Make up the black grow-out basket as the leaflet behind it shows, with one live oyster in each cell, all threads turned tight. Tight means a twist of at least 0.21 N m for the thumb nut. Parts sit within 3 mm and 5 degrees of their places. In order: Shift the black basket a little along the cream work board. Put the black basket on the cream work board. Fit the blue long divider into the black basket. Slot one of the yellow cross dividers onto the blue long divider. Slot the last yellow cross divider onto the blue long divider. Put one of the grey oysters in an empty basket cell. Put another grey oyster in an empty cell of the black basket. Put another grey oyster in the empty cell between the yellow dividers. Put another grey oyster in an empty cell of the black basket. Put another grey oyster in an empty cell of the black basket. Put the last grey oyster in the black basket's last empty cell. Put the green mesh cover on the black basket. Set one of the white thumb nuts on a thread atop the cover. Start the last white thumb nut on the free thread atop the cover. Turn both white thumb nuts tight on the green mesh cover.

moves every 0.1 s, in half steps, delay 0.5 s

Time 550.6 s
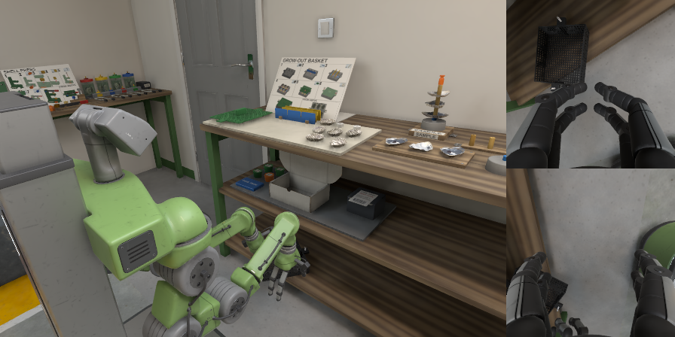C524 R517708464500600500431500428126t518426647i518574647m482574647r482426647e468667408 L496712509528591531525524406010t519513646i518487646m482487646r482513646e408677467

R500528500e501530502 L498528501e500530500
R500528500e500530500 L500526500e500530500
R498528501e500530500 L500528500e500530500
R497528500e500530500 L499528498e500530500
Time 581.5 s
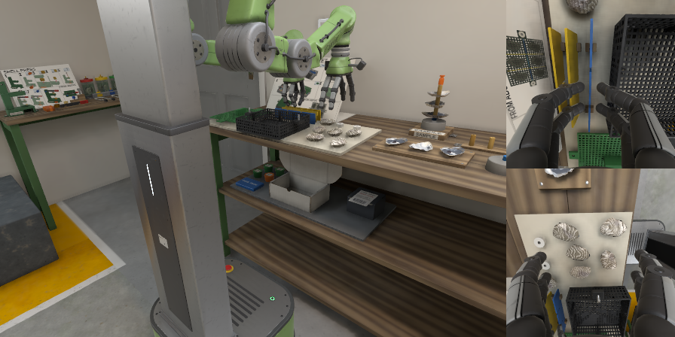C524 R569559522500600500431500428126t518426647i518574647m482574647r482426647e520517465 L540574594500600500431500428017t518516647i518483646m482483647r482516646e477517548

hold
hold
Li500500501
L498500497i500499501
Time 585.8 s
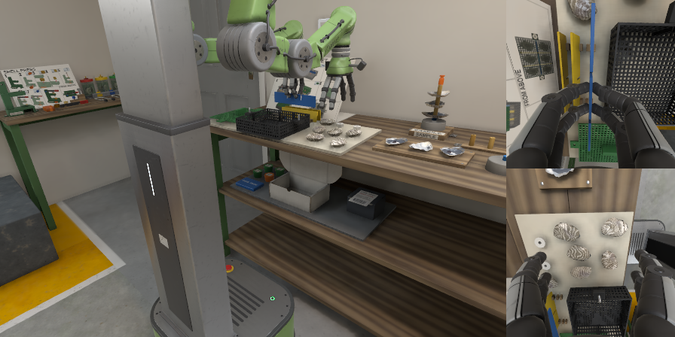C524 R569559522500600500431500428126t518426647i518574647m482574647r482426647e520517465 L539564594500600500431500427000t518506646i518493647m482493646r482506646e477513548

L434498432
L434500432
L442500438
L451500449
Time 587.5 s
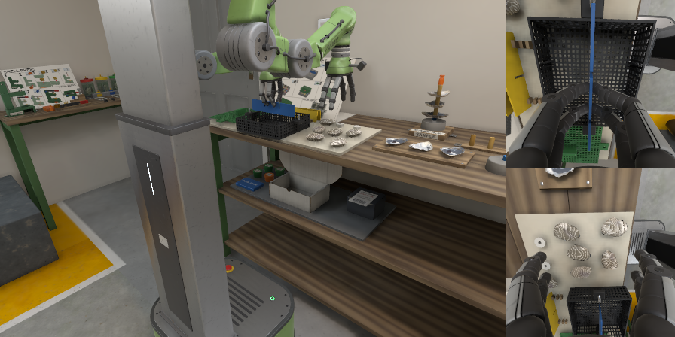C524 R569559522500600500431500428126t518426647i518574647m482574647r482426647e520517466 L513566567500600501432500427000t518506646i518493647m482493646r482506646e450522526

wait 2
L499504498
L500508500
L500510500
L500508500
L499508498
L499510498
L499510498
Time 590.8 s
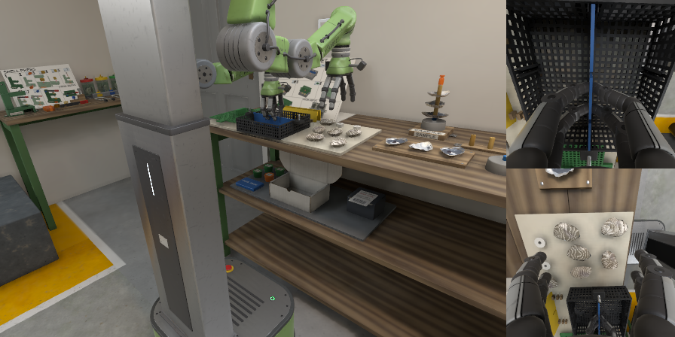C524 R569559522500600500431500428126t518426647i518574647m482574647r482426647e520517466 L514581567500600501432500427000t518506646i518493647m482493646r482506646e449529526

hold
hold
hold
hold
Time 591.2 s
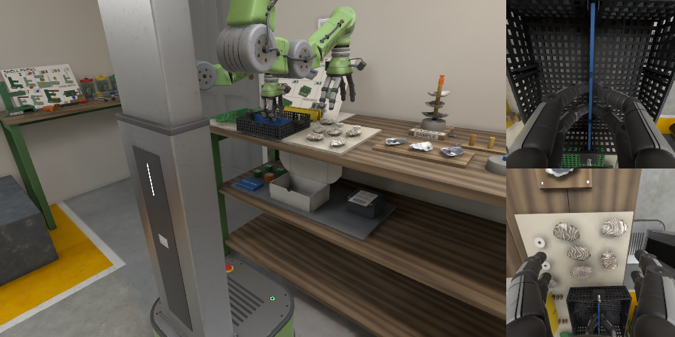C524 R569559522500600500431500428126t518426647i518574647m482574647r482426647e520517466 L514582567500600500432501427000t518506646i518493647m482493646r482506646e449530526

L497500500500500500500t500481490i500528483m500526484r500474484
Lt500495498i500508497m500507497r500493497
Lt500501500i500499500m500499500r500501500
L499500498t500501500i500499500m500499500r500501500
Lt500502500i500499500m500499500r500501500
Li500499500m500499500r500502500
Lt500504499i500497499m500497499r500503499
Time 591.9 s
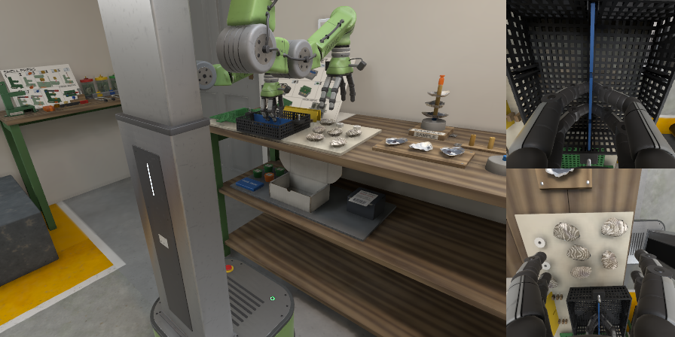C524 R569559522500600500431500428126t518426647i518574647m482574647r482426647e520517466 L514582567500600500432500427000t518506646i518493647m482493646r482506646e449530526

Lt500503499r500503499
Lt500502500i500496500m500498500r500502500
L499496498i500498500r500502501
L499484498t500501501m500499501
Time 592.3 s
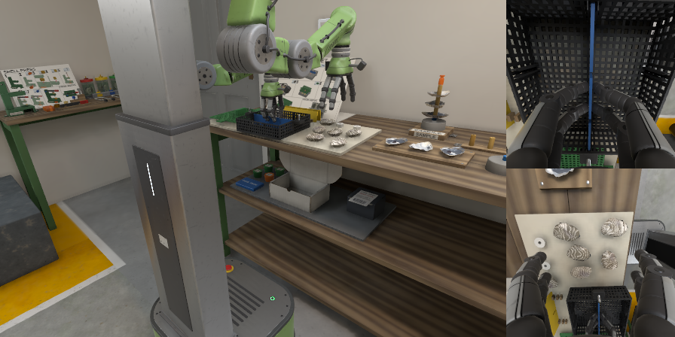C524 R569559522500600500431500428126t518426647i518574647m482574647r482426647e520517466 L514582567500600500432500427002t518509647i518490647m482490646r482509646e449530526

L500468500
L507454510
L519450523
L544466548
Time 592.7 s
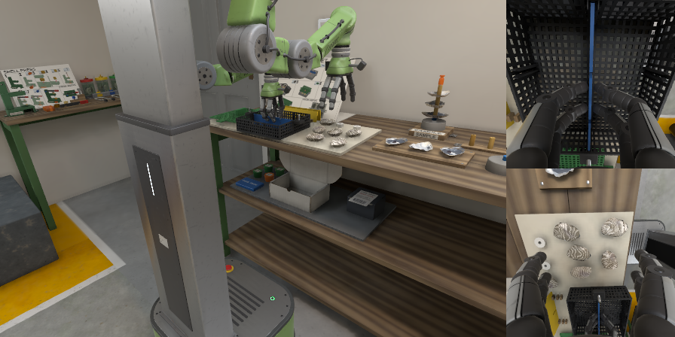C524 R569559522500600500431500428126t518426647i518574647m482574647r482426647e520517466 L514582567500600500432500427009t518512646i518488646m482488646r482512646e449530526

L565488567498502501500
L574498577
L576498579502502499500
L573498578
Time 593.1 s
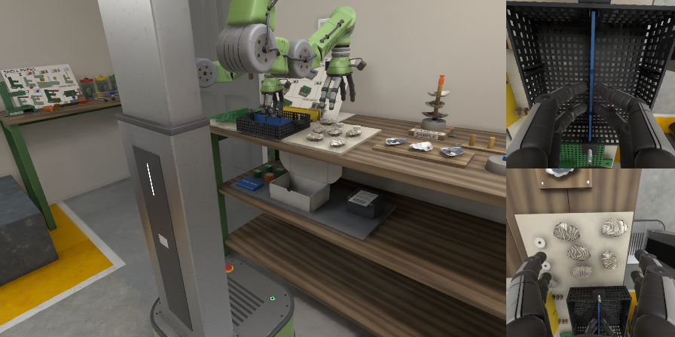C524 R569559522500600500431500428126t518426647i518574647m482574647r482426647e520517466 L514576567500600500432500427010t518513647i518487646m482487646r482513646e450527527

L567498573
L557496563
L548498550502502499500
L532502534
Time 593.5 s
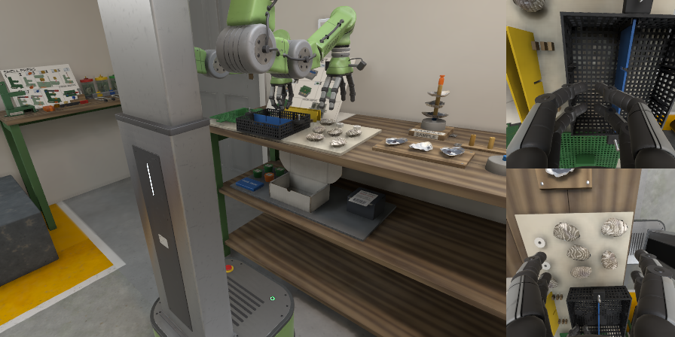C524 R569559522500600500431500428126t518426647i518574647m482574647r482426647e520517466 L526572580499600499431499427010t518513647i518487646m482487646r482513646e464522537

L517506520
L506506508
hold
hold
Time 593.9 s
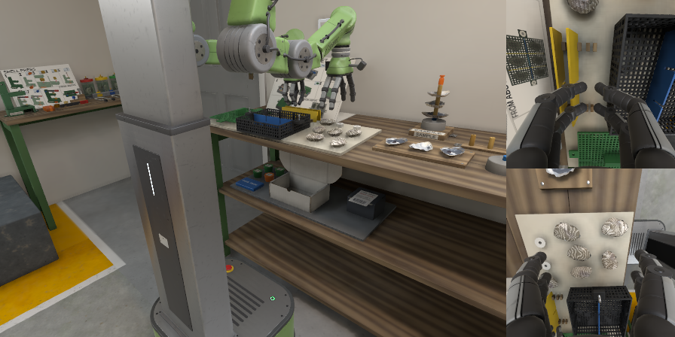C524 R569559522500600500431500428126t518426647i518574647m482574647r482426647e520517465 L541572596499600499431499428010t518513647i518487646m482487647r482513646e479514550

hold
hold
L498510497
L498522497
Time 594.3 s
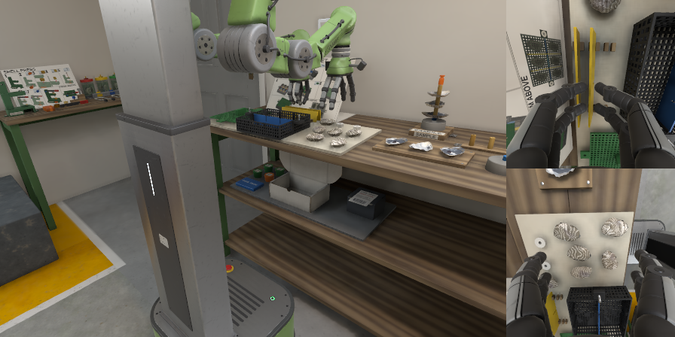C524 R569559522500600500431500428126t518426647i518574647m482574647r482426647e520517465 L546573601499600499430499428010t518513647i518487646m482487646r482513646e485510555

L498528497
L498526497
L495524496
Re502498503 L494518495e496520498
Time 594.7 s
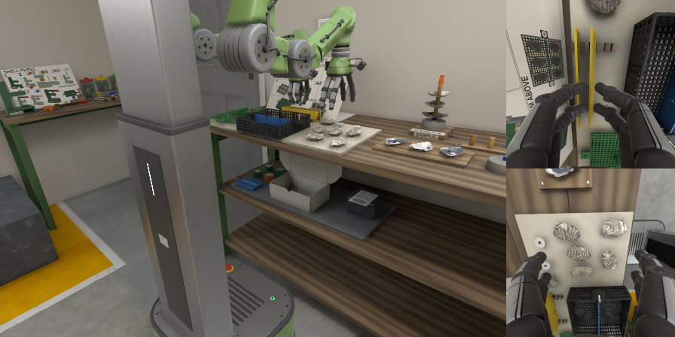C524 R569559522500600500431500428126t518426647i518574647m482574647r482426647e520517465 L546573601499600500430499428010t518513647i518487646m482487647r482513646e484510554

L491514494e494518495
L491510491
hold
hold
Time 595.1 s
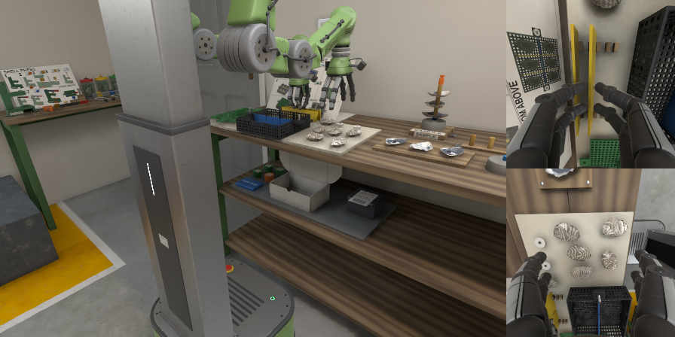C524 R569559522500600500431500428126t518426647i518574647m482574647r482426647e520517465 L546579600499600500430499428010t518513647i518487646m482487647r482513646e484513554

hold
hold
L496500498t500497500i500502500m500503500r500498500
L496502498t500495500i500505500m500505500r500495500
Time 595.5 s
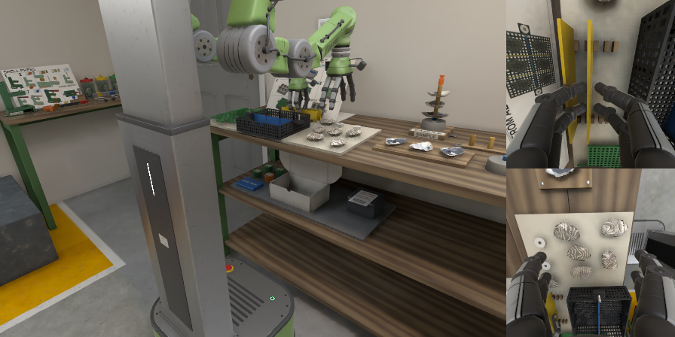C524 R569559522500600500431500428126t518426647i518574647m482574647r482426647e520517465 L545582599500600500430500428010t518513647i518487646m482487647r482513646e483516553

Lt500495500m500505500
Lt500495500i500505500m500505500r500495500
Lt500499500i500505500m500501500r500495500
Lt500494497i500508496m500508496r500492496
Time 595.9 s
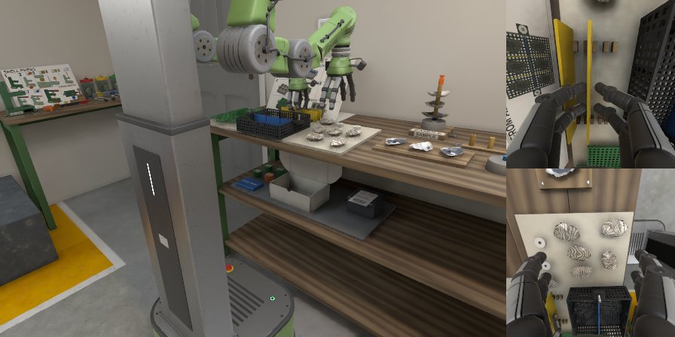C524 R569559522500600500431500428126t518426647i518574647m482574647r482426647e520517465 L545582599499600500430500428010t518513647i518487646m482487647r482513646e483516553

L499498498500498500500t500483491i500524487m500524487r500477487
Lt500474484i500536475m500537475r500465475
Lt500472482i500538472m500539472r500462472
L497496500r500463473
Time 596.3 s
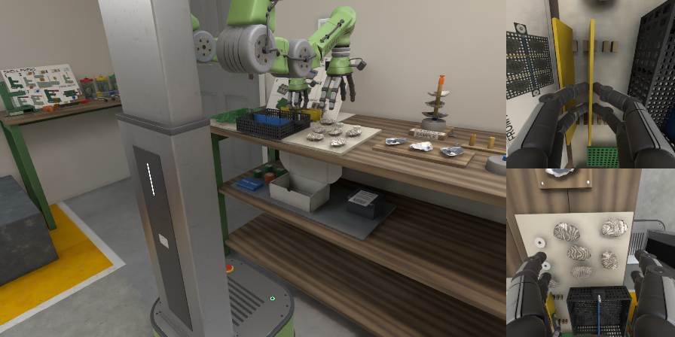C524 R569559522500600500431500428126t518426647i518574647m482574647r482426647e520517465 L545583599499600500430500428002t518508647i518491647m482491647r482509647e483516553

L497486500
L496472498
L498454497
L499440498
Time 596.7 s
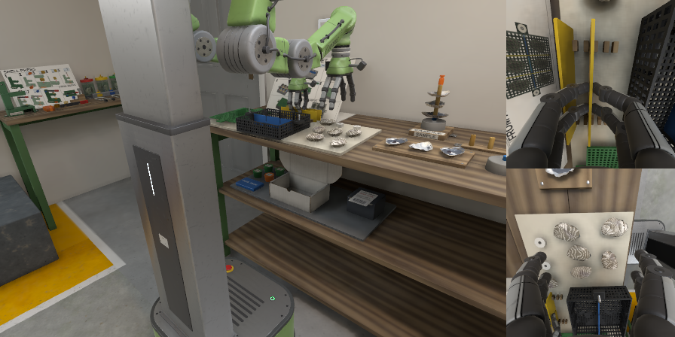C524 R569559522500600500431500428126t518426647i518574647m482574647r482426647e520517465 L545583599499600500431499428000t518507646i518493646m482493646r482507646e483516553

L499438498
L497446500
L499460498
L497472500500500500500
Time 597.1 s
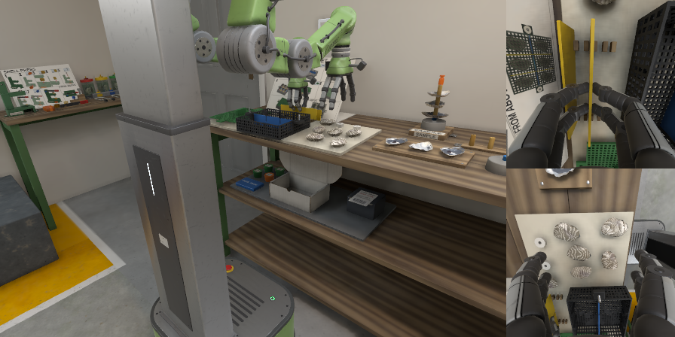C524 R569559522500600500431500428126t518426647i518574647m482574647r482426647e520517465 L544579599499600500431500428000t518506646i518493646m482493646r482506646e483515553

L499484498
hold
hold
hold
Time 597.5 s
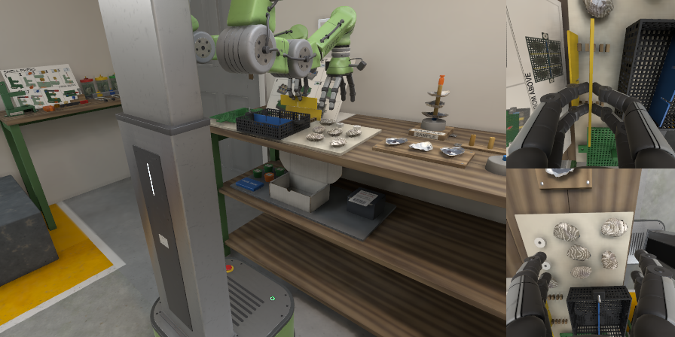C524 R569559522500600500431500428126t518426647i518574647m482574647r482426647e520517465 L545567599500600500431500428000t518506646i518493646m482493646r482506646e483510553

L491498494500508500500
L482498488500518500500
L470498482500530500500
L463498475500540500500
L454498469500550500500
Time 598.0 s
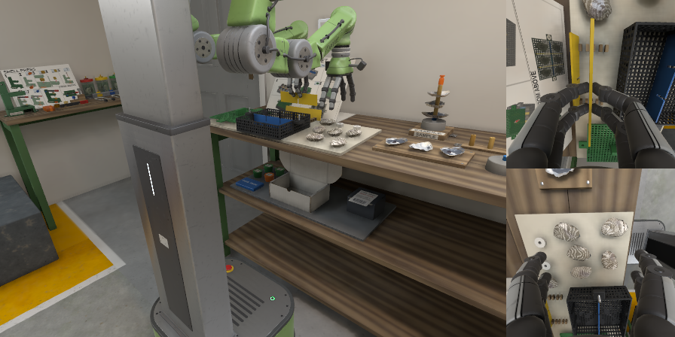C524 R569559522500600500431500428126t518426647i518574647m482574647r482426647e520517465 L545565599500600500431500428000t518506646i518493646m482493646r482506646e483509553

L450498464500558500500
L446498462500562500500
L443500462498564501500
L443500462498564501500
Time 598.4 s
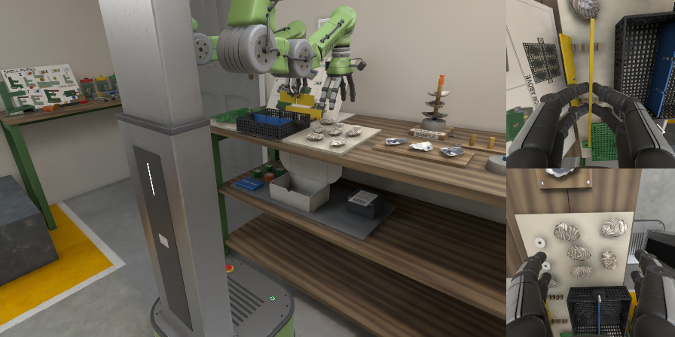C524 R569559522500600500431500428126t518426647i518574647m482574647r482426647e520517465 L542564597500600500422500437000t518506646i518493646m482493646r482506646e480511551

L445500463498564501500
L443500462498564501500
L445500461498564501500e454510466
L446500462500562503500e455502468
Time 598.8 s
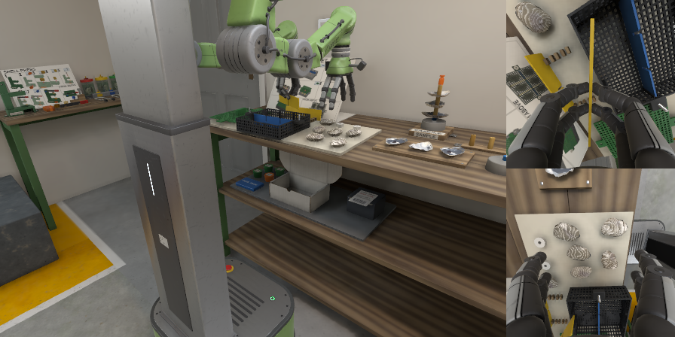C524 R569559522500600500431500428126t518426647i518574647m482574647r482426647e520517465 L531564590500600501404501473000t518506646i518493646m482493646r482506646e471517544

L448498465500558503500e459504470
L456500470498550501500e465508476
L465502476498540501500
Re501502502 L477508485500526500500e480500485
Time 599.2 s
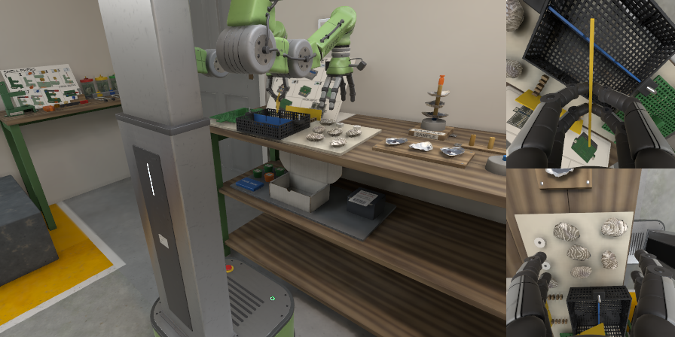C524 R569559522500600500431500428126t518426647i518574647m482574647r482426647e520517466 L520564582501600500402501520000t518506646i518493646m482493646r482506646e460522537

L489514491500512500500e490500493
L495512496498504501500e497502500
hold
hold
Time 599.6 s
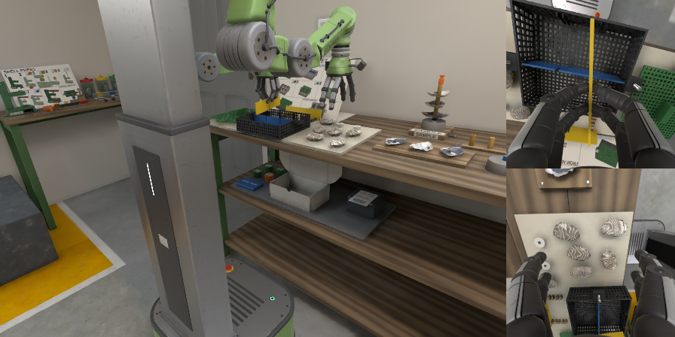C524 R569559522500600500431500428126t518426647i518574647m482574647r482426647e520516465 L509564575500600500419500558000t518506646i518493646m482493646r482506646e451524530

hold
hold
L500500497
L502504496
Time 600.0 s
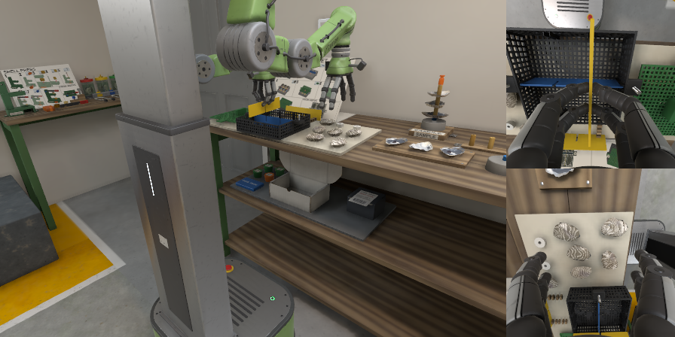C524 R569559522500600500431500428126t518426647i518574647m482574647r482426647e520517466 L506566573500600500427500568000t518506646i518493646m482493646r482506646e448525527

R499500498 L503508498
L502508499502502499500
L499508498
L499510498
L499510498
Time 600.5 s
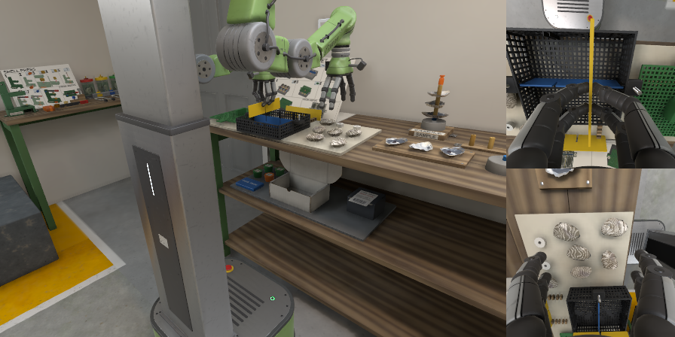C524 R569559522500600500431500428126t518426647i518574647m482574647r482426647e520517466 L506567573500600499427500568000t518506646i518493646m482493646r482506646e448525527

L499510498
L499512498
L499510498
L499508498
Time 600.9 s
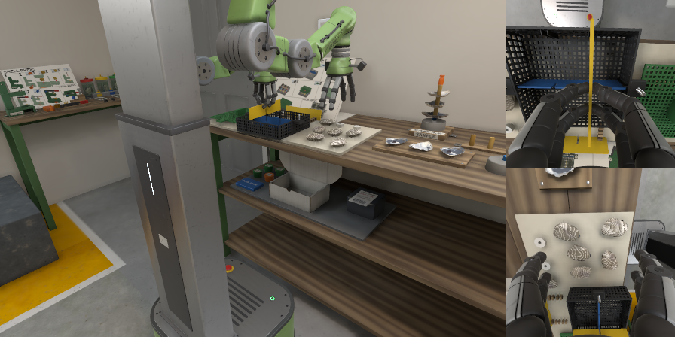C524 R569559522500600500431500428126t518426647i518574647m482574647r482426647e520517466 L507569573500600500427500569000t518506646i518493646m482493646r482506646e448526527

L498510497
L499510498
L499510498
L499510498
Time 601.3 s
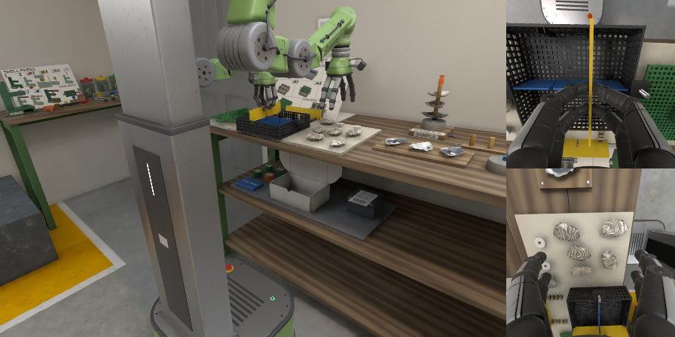C524 R569559522500600500431500428126t518426647i518574647m482574647r482426647e520517466 L507571573500600500427500569000t518506646i518493646m482493646r482506646e448528527

L499510498
L499510498
L497510500
L497510500
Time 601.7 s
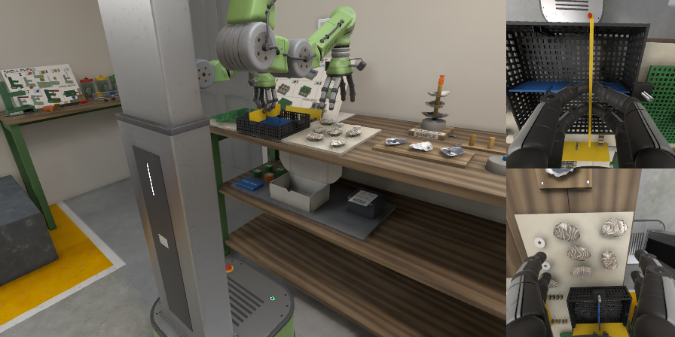C524 R569559522500600500431500428126t518426647i518574647m482574647r482426647e520517466 L507574573500600500427500569000t518506646i518493646m482493646r482506646e447529527

L499508498
L499508498
L499510498
L499510498
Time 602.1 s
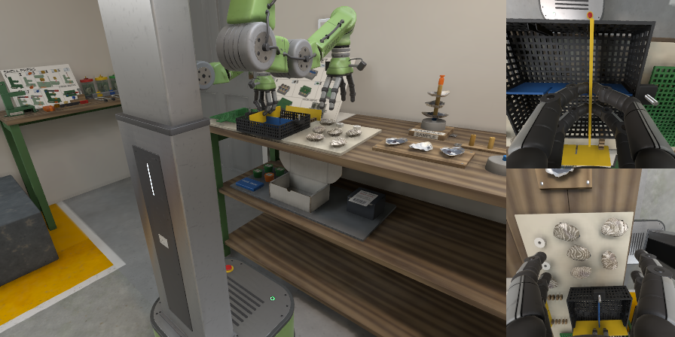C524 R569559522500600500431500428126t518426647i518574647m482574647r482426647e520517466 L507576573500600500427500569000t518506646i518493646m482493646r482506646e447530527

L499510498
L499510498
L499508498
L499506498
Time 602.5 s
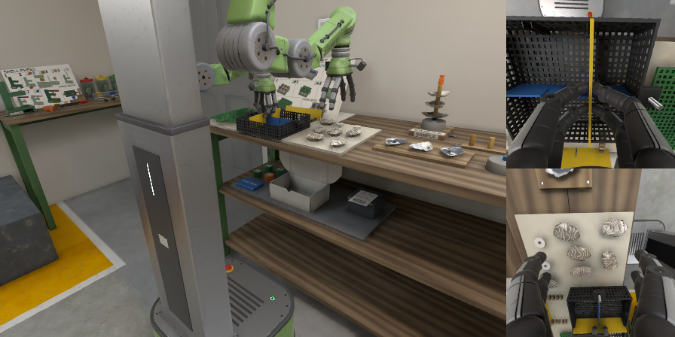C524 R569559522500600500431500428126t518426647i518574647m482574647r482426647e520517466 L507579573500600500427500569000t518506646i518493646m482493646r482506646e447531526

L499506498
L499506498
hold
hold
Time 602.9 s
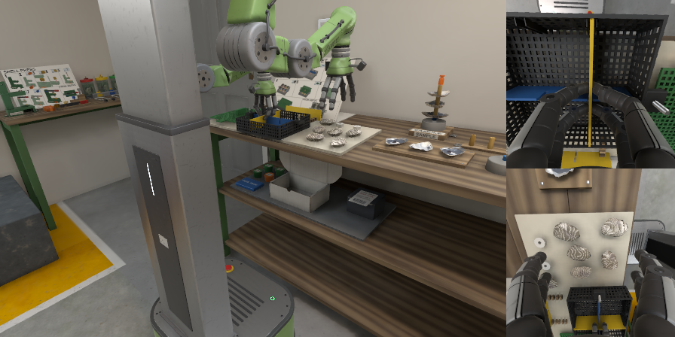C524 R569559522500600500431500428126t518426647i518574647m482574647r482426647e520517466 L507581573500600500427500569000t518506646i518493646m482493646r482506646e447532526

L499498498
hold
hold
hold
L497500500t500483491i500525485m500525486r500476486
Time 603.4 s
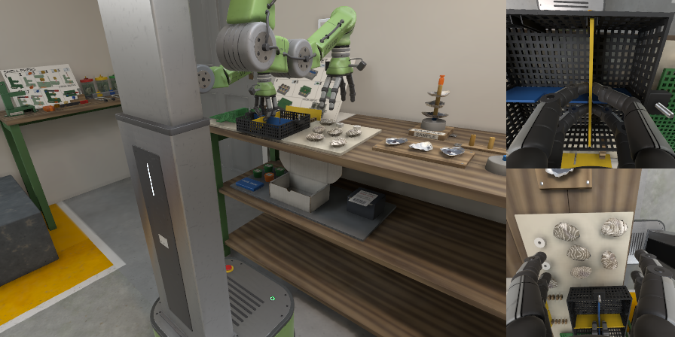C524 R569559522500600500431500428126t518426647i518574647m482574647r482426647e520517466 L507582573500600500427500569000t518506646i518493646m482493646r482506646e447533526

L497502500t500497499i500505498m500505498r500495498
Lt500501500i500499500m500499500r500501500
Lt500501500i500499500m500499500r500501500
Lt500502500i500499500m500499500r500501500
Lt500502500i500498500m500498500r500502500
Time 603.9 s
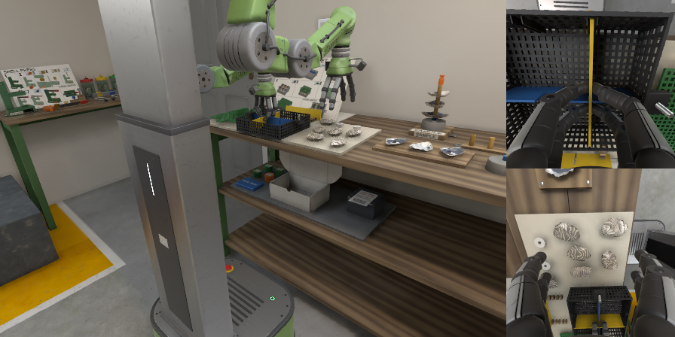C524 R569559522500600500431500428126t518426647i518574647m482574647r482426647e520517466 L507582573500600500427500569000t518506646i518493646m482493646r482506646e447533526

Lt500506500i500495500m500494500r500506500
Lt500506500i500494500r500506500
Li500496500
hold
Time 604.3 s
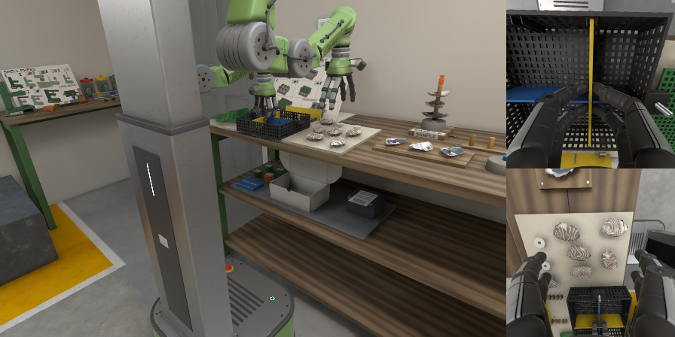C524 R569559522500600500431500428126t518426647i518574647m482574647r482426647e520517466 L507582573500600500427500569002t518508646i518491646m482491646r482509646e446533526

hold
hold
hold
hold
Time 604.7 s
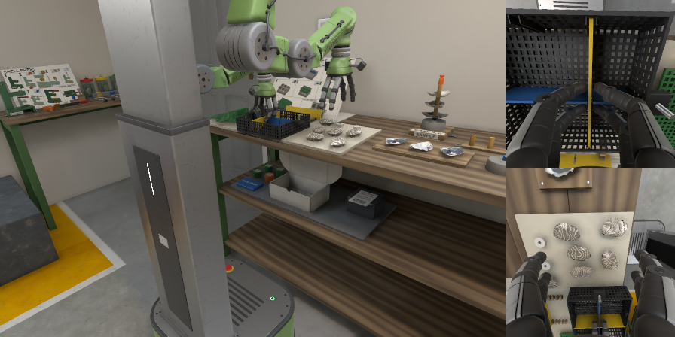C524 R569559522500600500431500428126t518426647i518574647m482574647r482426647e520517466 L507582573500600500427500569009t518512646i518488646m482487646r482512646e446533526

L499482498
L500464500500496500500
L511450509500486500500
L528450519500470500500
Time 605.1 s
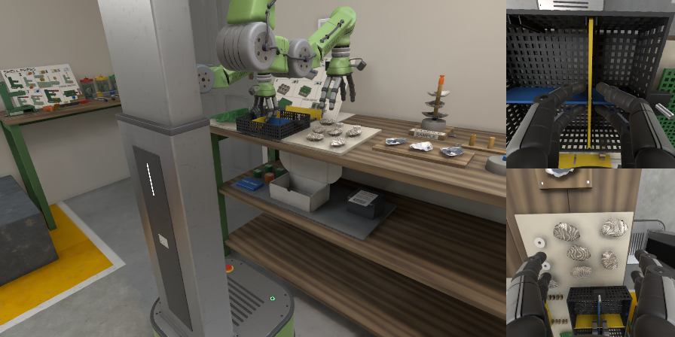C524 R569559522500600500431500428126t518426647i518574647m482574647r482426647e520517466 L507582573500600500427500569015t518515646i518485646m482485647r482515646e446533526

L551466537500448500500
L568488550500430500500
L575496557500422500500
L576498559500420500500
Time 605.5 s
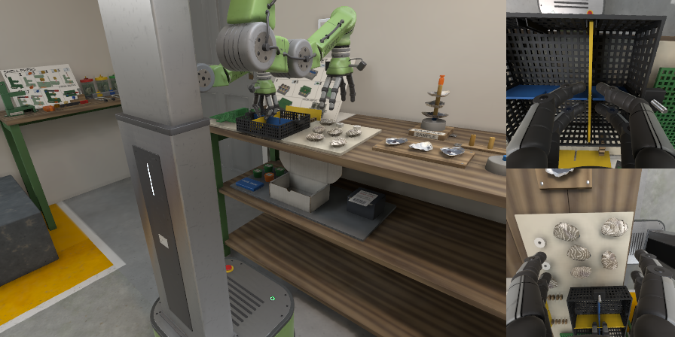C524 R569559522500600500431500428126t518426647i518574647m482574647r482426647e520517466 L507579573500600500427500568015t518515646i518485646m482485647r482515646e447531526

L578498558502418499500
L577498556502418499500
Re501498502 L575498557503420498500e573460554
L571496555503424498500
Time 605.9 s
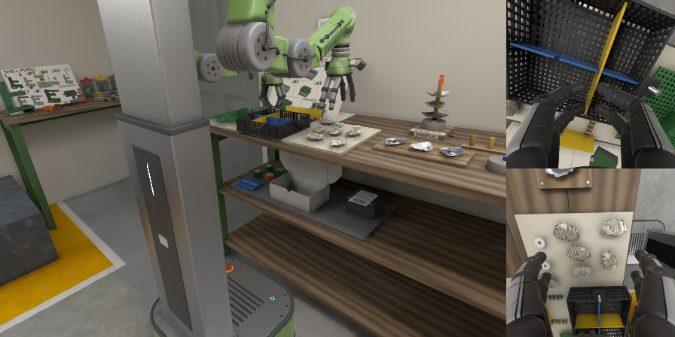C524 R569559522500600500431500428126t518426647i518574647m482574647r482426647e520517466 L517572580500600500408500538015t518515646i518485646m482485647r482515646e457524534

L562498546502434499500
L552498539502444499500
L536502526503462498500
L520504515503478498500
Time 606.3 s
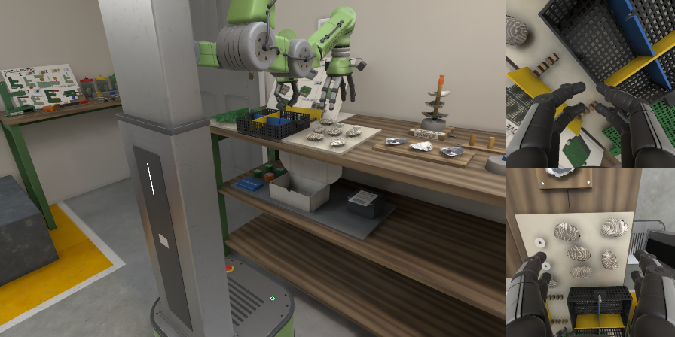C524 R569559522500600500431500428126t518426647i518574647m482574647r482426647e520517465 L533572593499600499402499480015t518515646i518485646m482485647r482515646e473515546

L506504505502490499500
hold
hold
L499500498
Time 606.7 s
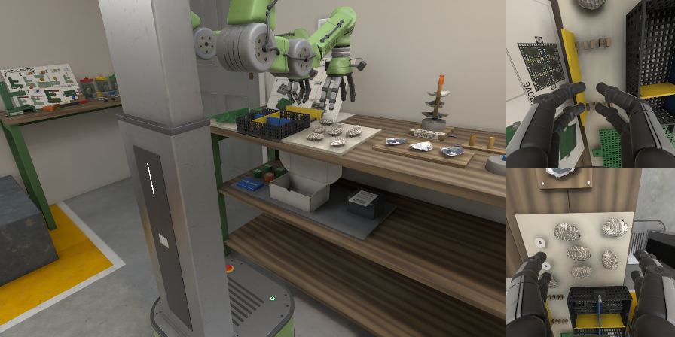C524 R569559522500600500431500428126t518426647i518574647m482574647r482426647e520517465 L547572603499600499423498436015t518515646i518485646m482485647r482515646e486504557

hold
hold
L503510500
L507522503
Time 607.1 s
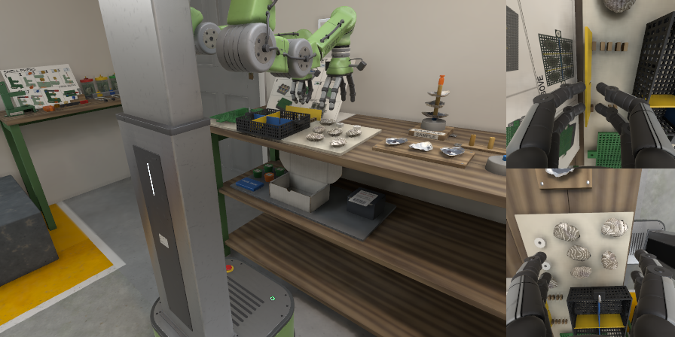C524 R569559522500600500431500428126t518426647i518574647m482574647r482426647e520517465 L550573605499600500430499428015t518515646i518485646m482485647r482515646e489502559

L507530503
L504532502
L501528502
L498520501
L497510500500498497500
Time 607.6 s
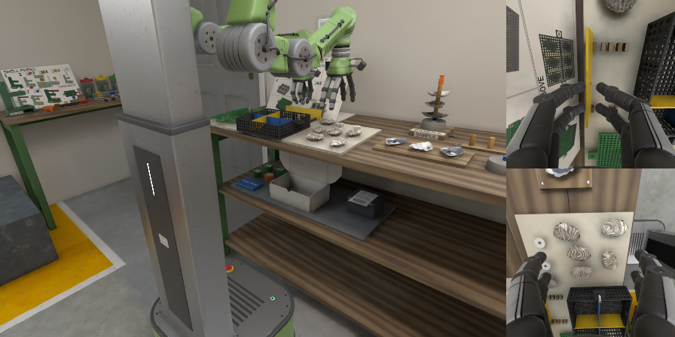C524 R569559522500600500431500428126t518426647i518574647m482574647r482426647e520517465 L550573605499600500430499428015t518515646i518485646m482485647r482515646e490502559

hold
L498498497
hold
hold
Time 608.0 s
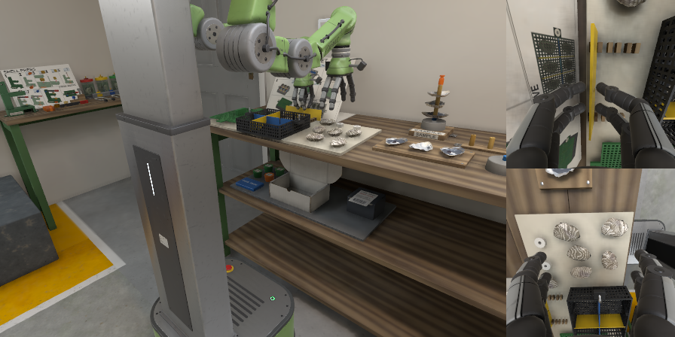C524 R569559522500600500431500428126t518426647i518574647m482574647r482426647e520517465 L552581606499600500430499429015t518515646i518485646m482485647r482515646e492503561

hold
Lt500495500i500505500m500505500r500496500
L496500498
Li500505500m500505500r500496500
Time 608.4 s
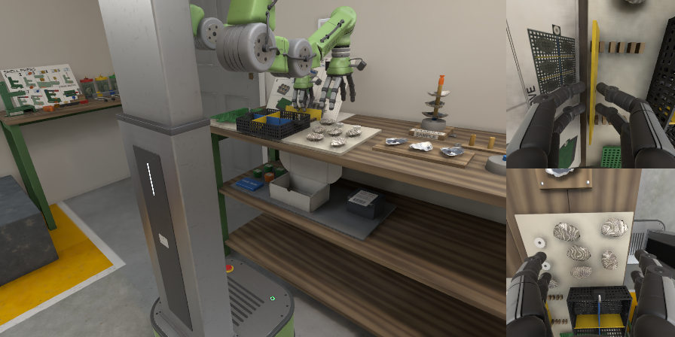C524 R569559522500600500431500428126t518426647i518574647m482574647r482426647e520517465 L552582606500600500431500428015t518515646i518485646m482485647r482515646e492503561

Lt500501500i500505500m500505500r500495500
Lt500501500i500505500m500505500
Li500505500m500505500r500501500
Lt500495498i500507497m500507497r500492497
Lt500484492i500521487m500522487r500476487
Lt500474486i500533476m500533476r500463476
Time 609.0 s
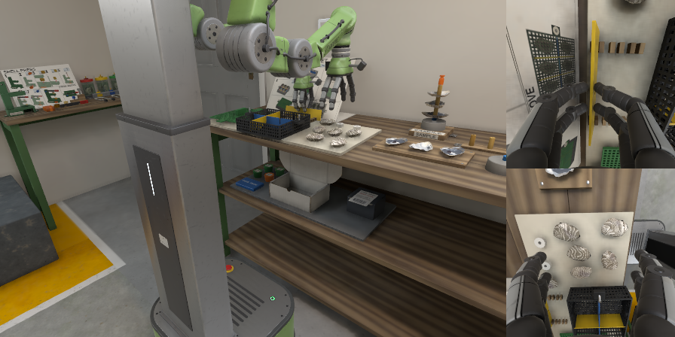C524 R569559522500600500431500428126t518426647i518574647m482574647r482426647e520517465 L552583606500600500431500428006t518511647i518489647m482489647r482512646e492504560

Lt500473484i500536473m500536472r500460472
Li500535474m500535473r500461473
L500494500
L500484500
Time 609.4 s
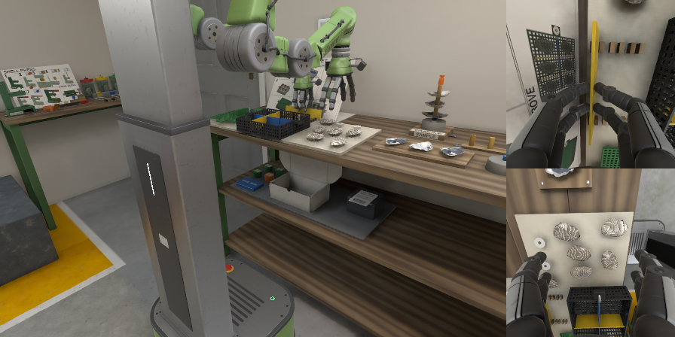C524 R569559522500600500431500428126t518426647i518574647m482574647r482426647e520517465 L552583606500600500431500428002t518512646i518494647m482494647r482511647e492504561

L499470498
L499452498e497490495
L497442500e497496495
L496438498e498492497
